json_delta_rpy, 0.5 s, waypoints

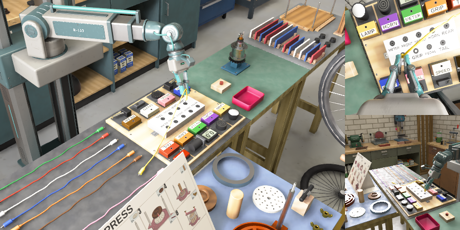R 633 217 97, 44 -11 -89, -26 -96 -1, 5. Camera 1369 -743 960, -49 60 -63, 75 66 5

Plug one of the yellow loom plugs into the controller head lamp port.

{"arm": {"position": {"x": -0.1, "y": 0.1, "z": -13.8}, "rotation": {"roll": -1.2, "pitch": -0.8, "yaw": 0.0}, "grip": 0.00}}
